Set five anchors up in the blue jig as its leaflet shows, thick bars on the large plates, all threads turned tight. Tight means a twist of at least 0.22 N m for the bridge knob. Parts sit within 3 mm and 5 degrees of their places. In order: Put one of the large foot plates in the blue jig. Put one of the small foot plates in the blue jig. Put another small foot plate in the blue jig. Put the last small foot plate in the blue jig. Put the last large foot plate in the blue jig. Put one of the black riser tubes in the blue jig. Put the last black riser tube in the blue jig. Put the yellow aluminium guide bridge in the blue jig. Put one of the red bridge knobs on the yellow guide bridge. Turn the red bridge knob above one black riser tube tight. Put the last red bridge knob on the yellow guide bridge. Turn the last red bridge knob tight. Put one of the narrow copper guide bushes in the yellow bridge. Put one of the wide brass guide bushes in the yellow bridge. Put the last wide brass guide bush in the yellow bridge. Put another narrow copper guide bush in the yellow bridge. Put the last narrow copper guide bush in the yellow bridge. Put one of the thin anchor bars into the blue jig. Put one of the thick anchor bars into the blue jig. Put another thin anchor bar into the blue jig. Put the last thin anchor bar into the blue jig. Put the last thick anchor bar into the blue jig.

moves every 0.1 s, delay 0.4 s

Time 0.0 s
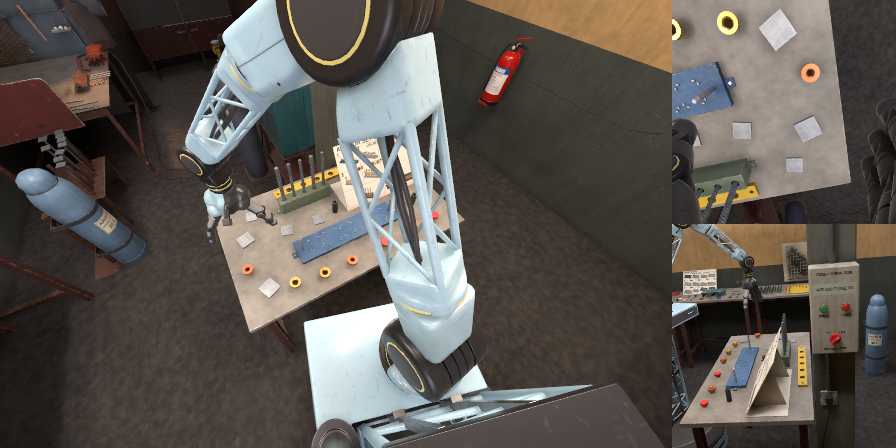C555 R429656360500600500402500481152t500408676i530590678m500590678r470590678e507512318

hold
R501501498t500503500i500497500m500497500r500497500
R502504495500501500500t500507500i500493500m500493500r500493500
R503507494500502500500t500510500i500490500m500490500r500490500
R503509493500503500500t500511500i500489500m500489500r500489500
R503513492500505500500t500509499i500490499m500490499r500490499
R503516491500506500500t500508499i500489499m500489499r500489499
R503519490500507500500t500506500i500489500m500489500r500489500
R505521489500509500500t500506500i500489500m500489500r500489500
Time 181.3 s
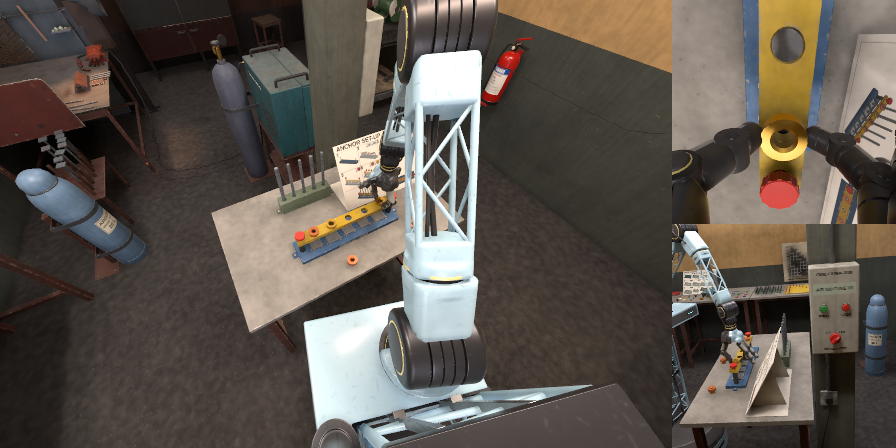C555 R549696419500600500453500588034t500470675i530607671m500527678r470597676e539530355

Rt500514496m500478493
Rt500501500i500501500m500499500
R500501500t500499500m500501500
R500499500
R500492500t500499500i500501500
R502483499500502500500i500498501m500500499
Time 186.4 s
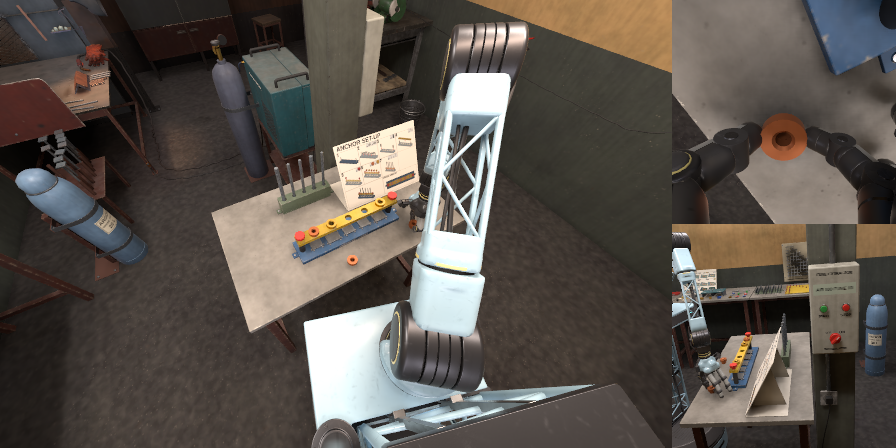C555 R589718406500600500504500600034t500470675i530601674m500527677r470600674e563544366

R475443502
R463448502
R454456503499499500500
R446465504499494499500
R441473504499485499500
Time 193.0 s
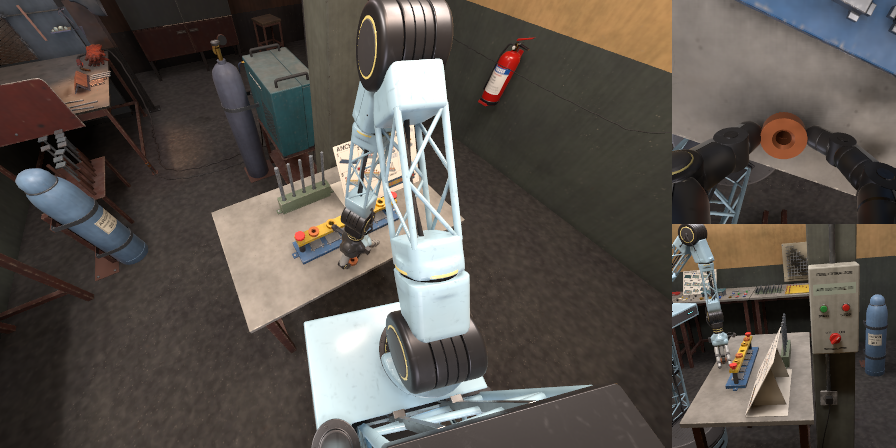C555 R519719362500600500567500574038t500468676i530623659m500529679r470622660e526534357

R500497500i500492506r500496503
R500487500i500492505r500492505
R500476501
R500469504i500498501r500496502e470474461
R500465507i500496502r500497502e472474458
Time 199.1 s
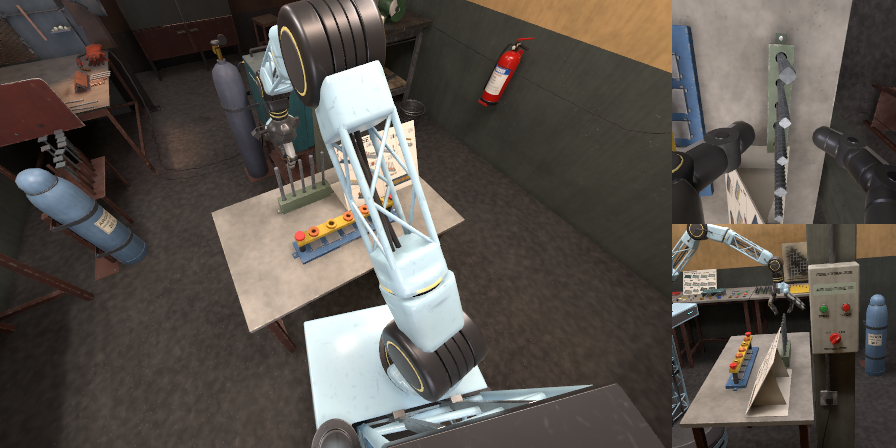C555 R455654439498600505453495588052t500461675i530625657m500537678r470625657e499531343

R500520501t500508500m500492500
R500524502t500511500m500489500
R500521501t500507500m500493500
R500513500t500506499i500498502m500491498r500497502
R500505500t500500501i500501500m500500501r500499500
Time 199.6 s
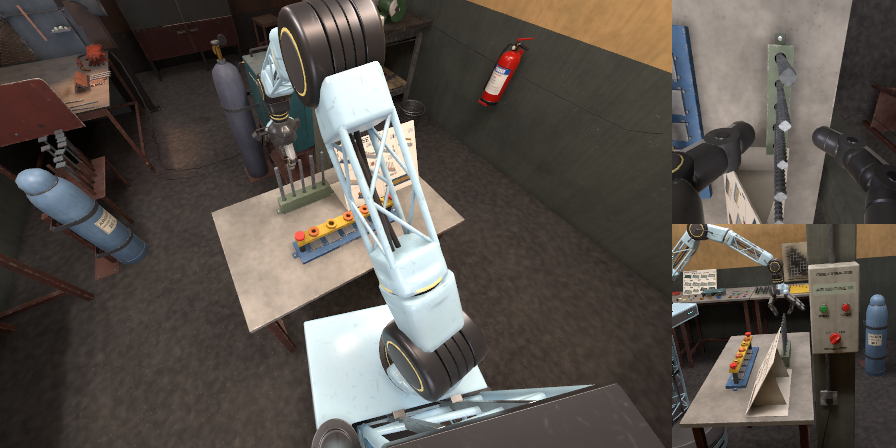C555 R455656439497600505453494588051t500462675i530625657m500536678r470625657e499531343

Rt500502501m500498501r500501499
Rt500504499i500499500m500495499r500501499
Rt500515495i500496504m500478492r500497503
Rt500502500i500501499m500498500r500501500
R500501500t500502501m500500502r500501499
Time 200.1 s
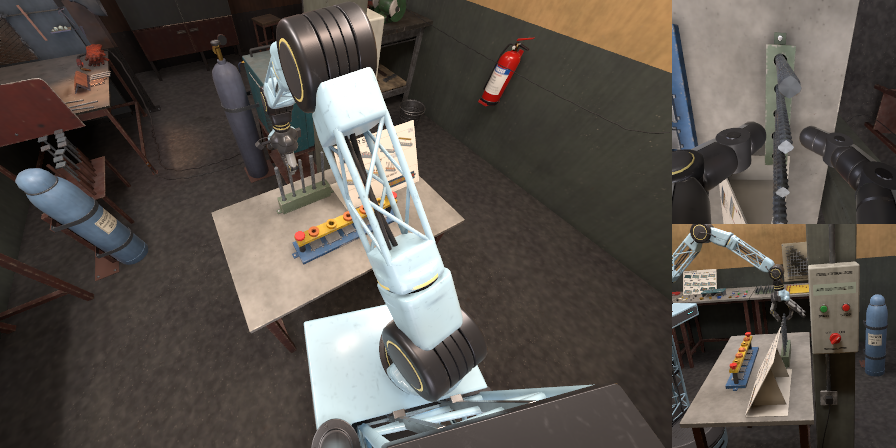C555 R455665439497600505453494588029t500472675i530624657m500524677r470622659e498535347

Rt500500501i500503497m500501502r500501499
Rt500512496i500497502m500481493r500494505
Rt500523490i500493506m500466482r500493506
Rt500497501i500501499m500504502r500502499
Rt500506498i500501500m500492497r500501499
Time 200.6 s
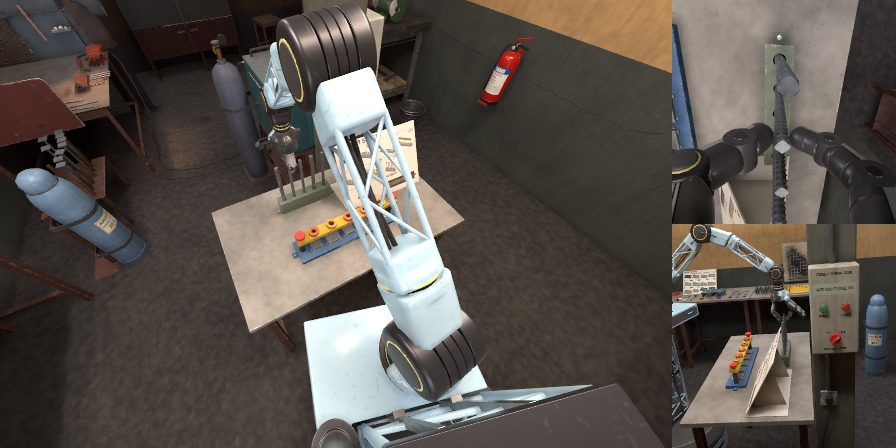C555 R455665439497600505453494588017t500477675i530623658m500517676r470624657e498535347

Rt500515494i500495503m500478489r500496503
Rt500524489i500492506m500466480r500492506
Rm500467481r500492506
Rt500523489i500492505m500467481r500492506
R500498500i500492505r500492505
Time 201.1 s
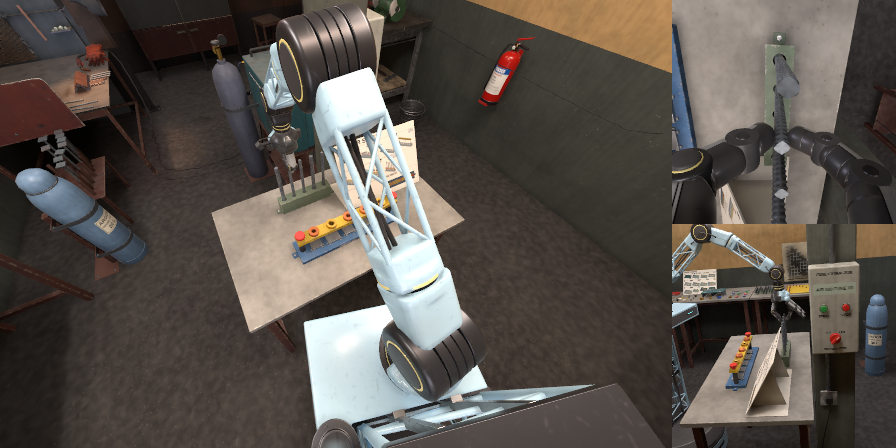C555 R455665439497600505453494588010t500480674i530621660m500513676r470621660e498535347

R500487500i500492505r500492505
R501473500i500492505r500492505
R501461499i500492504r500492505
R501457498i500492504r500492505
R504462492500500500500i500493504r500493504
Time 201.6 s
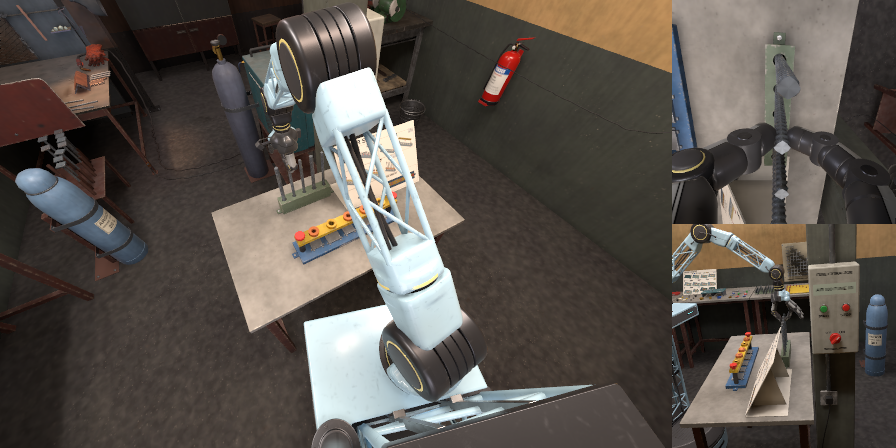C555 R455665439497600505453494588006t500482674i530610667m500511675r470611668e498535347

R508468482
R515470467i500495503r500498501
R521470455
R524471447
R525473445
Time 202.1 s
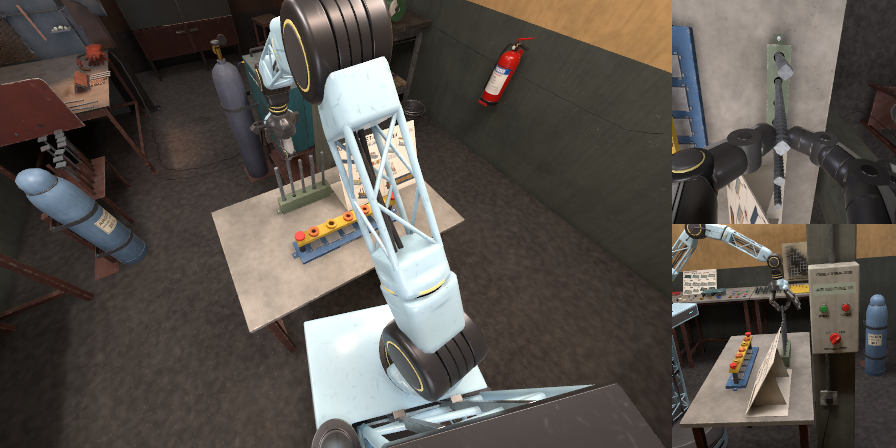C555 R456647438497600506453493588006t500482674i530599673m500511675r470599675e502527340

R526477443
R526482443499500499500
R525492445
R522503451
R515513466
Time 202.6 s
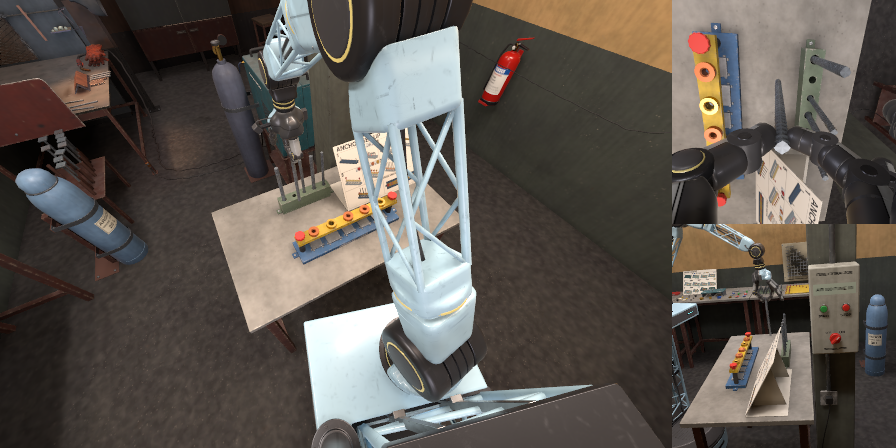C555 R466632414496600507453492588006t500482674i530595676m500511675r470597676e513510318

R508516482
R503511494
R501504498
R500499499
hold
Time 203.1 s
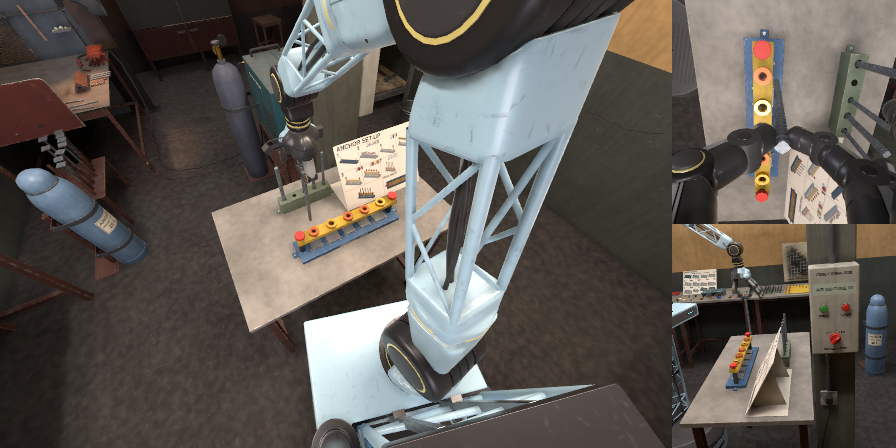C555 R478631388496600507453492588006t500482674i530595676m500511675r470597676e526500298

hold
hold
hold
R500500500
hold
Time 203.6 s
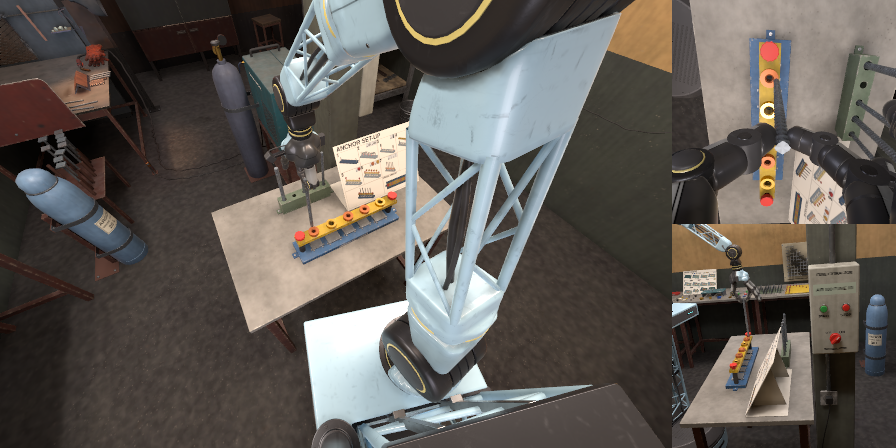C555 R479634386497600506453493588006t500482674i530595676m500511675r470597676e526500298

hold
R501499500
hold
R501500499
R501501497
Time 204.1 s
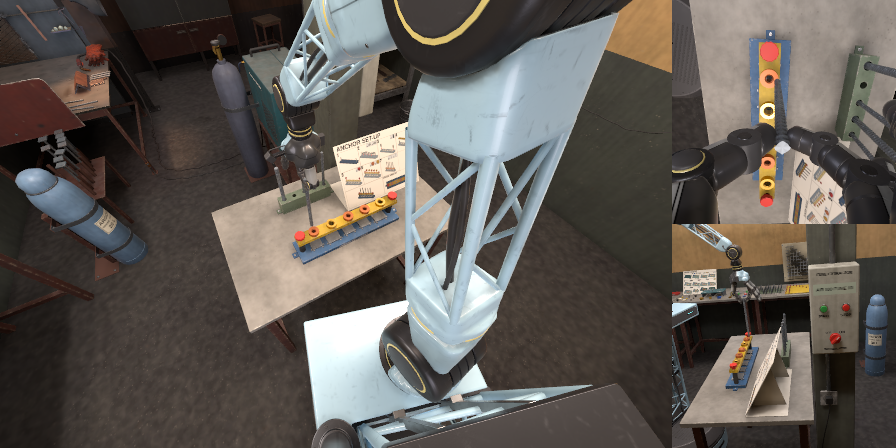C555 R479634386497600506453494588006t500482674i530595676m500511675r470597676e526500298

R502501494
R503502492
R503503492
R502503494
R501503496
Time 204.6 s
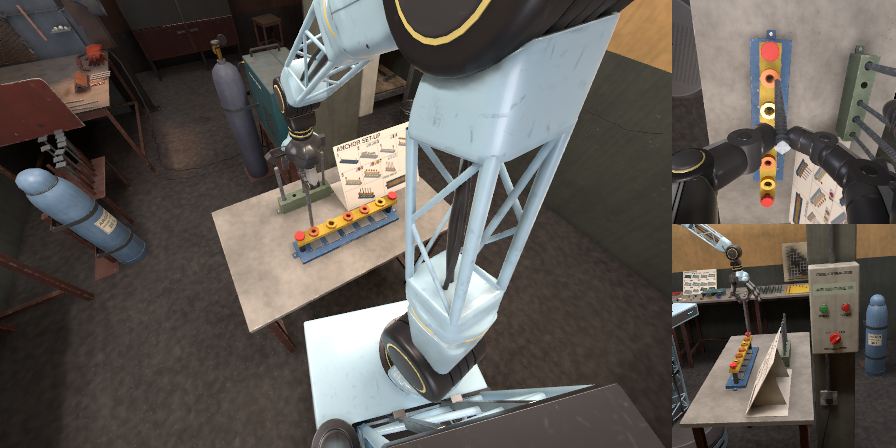C555 R479634386497600506453494588006t500482674i530595676m500511675r470597676e526500297

R501504498
R501504500
R500505500
R500504500
R500502499
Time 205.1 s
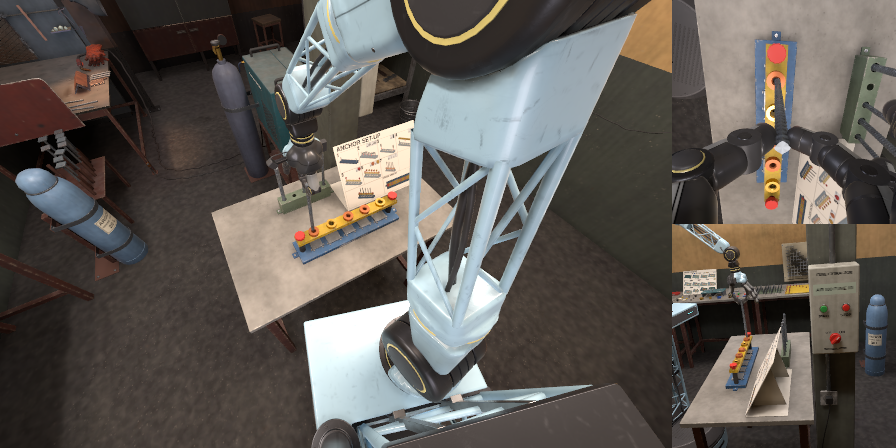C555 R480636382497600506453494588006t500482674i530595676m500511675r470597676e527500296

hold
hold
hold
R500504501
R500511502
